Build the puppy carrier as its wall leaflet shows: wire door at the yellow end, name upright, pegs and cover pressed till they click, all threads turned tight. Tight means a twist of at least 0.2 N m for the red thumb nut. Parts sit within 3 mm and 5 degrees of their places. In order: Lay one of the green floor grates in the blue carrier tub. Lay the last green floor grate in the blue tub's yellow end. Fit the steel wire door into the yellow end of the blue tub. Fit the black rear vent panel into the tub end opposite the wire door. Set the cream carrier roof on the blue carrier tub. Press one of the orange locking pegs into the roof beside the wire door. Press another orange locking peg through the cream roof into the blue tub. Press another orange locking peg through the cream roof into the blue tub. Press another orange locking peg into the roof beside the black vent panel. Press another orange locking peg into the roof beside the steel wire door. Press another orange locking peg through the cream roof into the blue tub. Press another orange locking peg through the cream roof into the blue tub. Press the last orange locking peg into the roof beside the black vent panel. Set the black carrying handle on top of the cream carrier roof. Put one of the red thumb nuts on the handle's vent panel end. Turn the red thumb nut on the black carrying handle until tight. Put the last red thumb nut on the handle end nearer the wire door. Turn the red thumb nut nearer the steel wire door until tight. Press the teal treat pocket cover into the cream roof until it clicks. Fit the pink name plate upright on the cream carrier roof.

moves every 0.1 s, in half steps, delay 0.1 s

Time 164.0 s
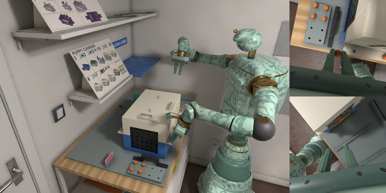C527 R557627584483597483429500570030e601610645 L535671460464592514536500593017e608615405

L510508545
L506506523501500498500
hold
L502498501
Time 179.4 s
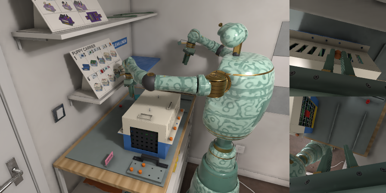C527 R575618616476597496484500599030e650597638 L480651553506600497536500593017e508599489

L532546582498498493500
L524538559498498491500
L515524536500498494500
L508512515
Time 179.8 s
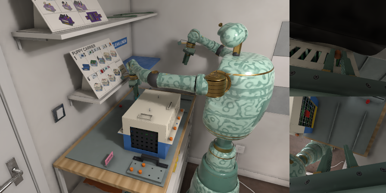C527 R575618616476597496484500599030e650597638 L485659567511599496534500594017e515603506

L503504503
hold
hold
L510518509
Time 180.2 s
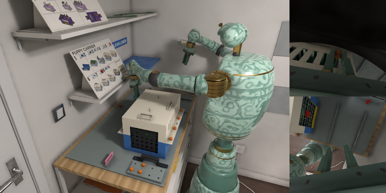C527 R575618616476597496484500599030e650597638 L486660567511599496534500594017e515604506

L520536518
L527548522
L529554523
L521548512
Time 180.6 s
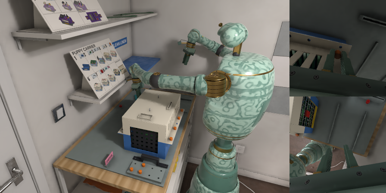C527 R575618616476597496484500599030e650597638 L491670572511599496534500594017e518609510

L514536502500502500500
L507520498
L504512499
L502510501
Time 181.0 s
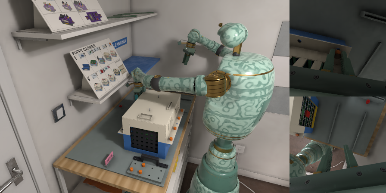C527 R575618616476597496484500599030e650597638 L493675572511599496535500594017e519612510

L500512500
L501508498
hold
hold
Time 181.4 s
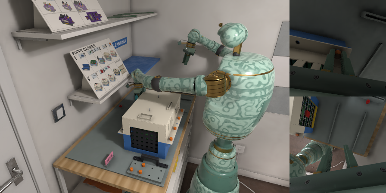C527 R575618616476597496484500599030e650597638 L492677572511599496535500594017e519613511

L502508501
L502514501
L502518501
L502522501
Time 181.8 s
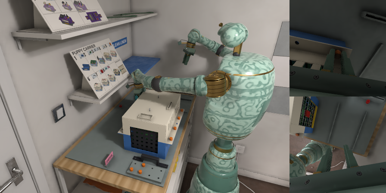C527 R575618615476597496484500599030e650597638 L492678572511599496535500594017e520613511

L502522501
L502524501
hold
hold
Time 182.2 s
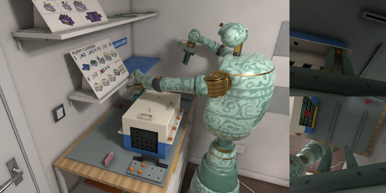C527 R575618615476597496484500599030e650597638 L492678572511599496535500594017e520614512

L502514499
L502506499
L502504501
hold
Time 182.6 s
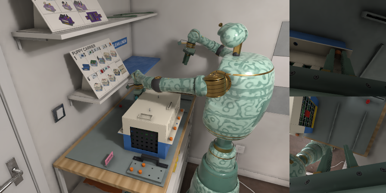C527 R575618616476597496484500599030e650597638 L492679572511599496535500594017e520614511

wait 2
L502502501
L502500501
L502506501
L502514501
L502520501
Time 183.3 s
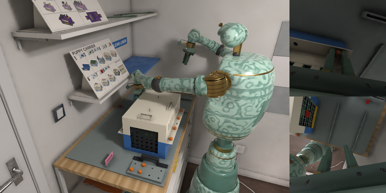C527 R575618615476597496484500599030e650597638 L492679572511599496535500594017e520614512

L502522501
L502522501
hold
hold
L502512499
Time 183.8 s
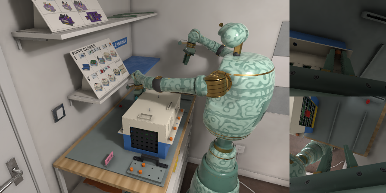C527 R575618615476597496484500599030e650597638 L492679572511599496535500594017e521614512

L502504499
hold
L502502501
hold
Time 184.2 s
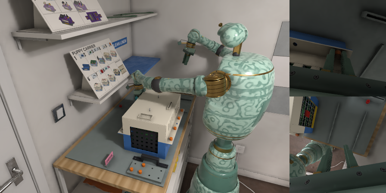C527 R575618616476597496484500599030e650597638 L492679572511599496535500594017e520614511

hold
hold
L502500501500500500514
hold
hold
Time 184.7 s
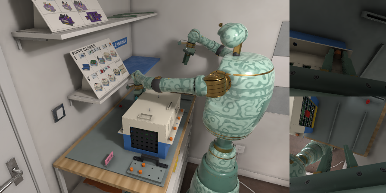C527 R575618616476597496484500599030e650597638 L493679572511599496535500594031e520614511

hold
L501496498
L496476501
L490452497
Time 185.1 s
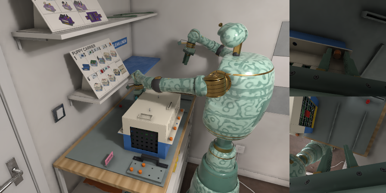C527 R575618616476597496484500599030e650597638 L492677572511599496535500594031e520613511

L476440476503500505500
L458438450505500512500
L452438421507500512500
L454438401506500508500
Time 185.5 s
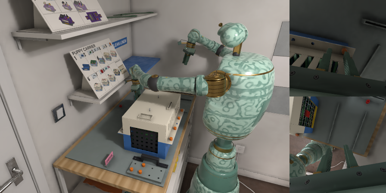C527 R575618616476597496484500599030e650597638 L485664563504600499535499594031e511607497

L457440392502502501500e469466393
L460440388
L462442387499506496500
L465444386498508493500
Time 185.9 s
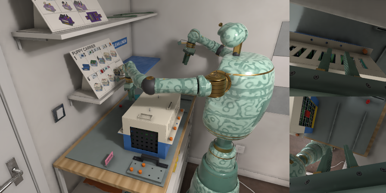C527 R575618616476597496484500599030e650597638 L475651539504600500537498593031e506600474

L470446381498508493500
L481452378497510495500
L493462375497510495500
L500472371497510495500
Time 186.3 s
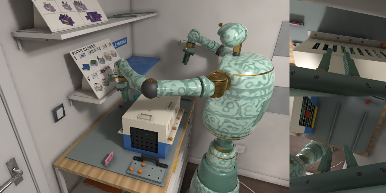C527 R575618616476597496484500599030e650597638 L471641513508600499543498590031e507596454

L506484366497510495500
L510492365499510496500
L514500367499512496500
L517512370499512496500
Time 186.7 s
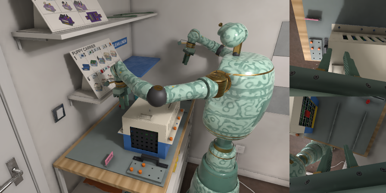C527 R575618615476597496484500599030e650597638 L472639484510600498551497586031e515596432

L522538381499512496500
L527564393499512498500
L530586411501512498500
L533598422501512498500
